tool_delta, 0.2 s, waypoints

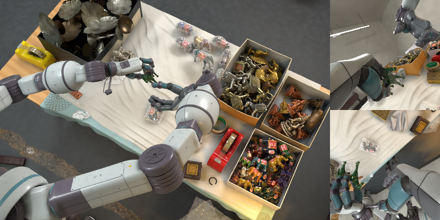R -96 1340 646, -95 0 32, -16 87 -47, 48, tips 22 24 153, 30 92 155, 6 92 155. L -141 1431 791, 49 85 18, -79 52 -32, 27, tips 21 -33 153, 30 -78 154, 6 -82 154. Camera 1680, -4 92 39, 100 4 0

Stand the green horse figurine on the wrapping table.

R500500500500500500499t500500500i500501500m500500500 L487491523483493507485t501484496i500508498m500506498
